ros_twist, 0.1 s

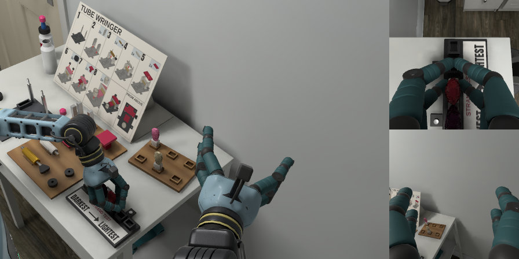R 471 -168 491, 78 62 -7, 61 -78 -13, 112, tips 19 -66 131, 19 66 131, -19 66 131, -19 -66 131. L 383 146 52, 13 -53 -84, -98 -22 -1, 0, tips 19 6 130, 19 -7 130, -19 -15 131, -19 13 131. Base. Camera 123 -477 980, 45 56 -69, 83 -56 8

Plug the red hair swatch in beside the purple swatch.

right_twist: {linear: {x: 0.000, y: 0.000, z: 0.000}, angular: {x: 0.00, y: 0.00, z: 0.00}}
right_gripper: {position: 0.112}
right_thumb: {thumb_x: 0.000, thumb_y: 0.000, thumb_z: 0.000}
right_index: {index_x: 0.000, index_y: 0.000, index_z: 0.000}
right_middle: {middle_x: 0.000, middle_y: 0.000, middle_z: 0.000}
right_ring: {ring_x: 0.000, ring_y: 0.000, ring_z: 0.000}
left_twist: {linear: {x: 0.000, y: 0.000, z: 0.000}, angular: {x: 0.00, y: 0.00, z: 0.00}}
left_gripper: {position: 0.005}
left_thumb: {thumb_x: 0.000, thumb_y: 0.066, thumb_z: 0.009}
left_index: {index_x: 0.000, index_y: -0.065, index_z: 0.010}
left_middle: {middle_x: 0.000, middle_y: -0.039, middle_z: 0.009}
left_ring: {ring_x: 0.000, ring_y: 0.045, ring_z: 0.010}
cmd_vel: {linear: {x: 0.000, y: 0.000}, angular: {z: 0.00}}
